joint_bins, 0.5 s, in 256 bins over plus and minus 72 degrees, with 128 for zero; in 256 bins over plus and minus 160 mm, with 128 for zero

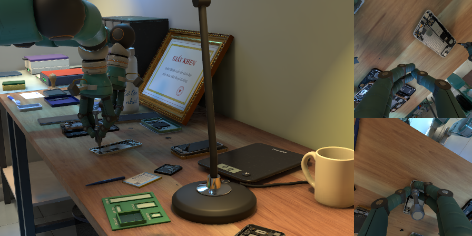R joints 113 57 -87 101 94 -77 -52, 511 -122 66, 0 0 -100, -50 87 0, 4, tips 0 -11 145, 12 10 146, -12 11 145. L joints 108 27 -70 46 -81 95 -95, 581 20 56, -28 -12 -95, -70 -65 29, 0, tips 0 5 144, 12 -3 146, -12 -5 146. Torso joints 383. Base. Camera 172 -1256 391, 43 87 -25, 90 -45 -2

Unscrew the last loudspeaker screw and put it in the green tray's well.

128 128 128 128 128 128 128 0 128 128 128 128 128 128 128 128 128 128 128 128 128 128 128 128 0 128 128 128 128 128 128 128 128 128 128 128 128 128
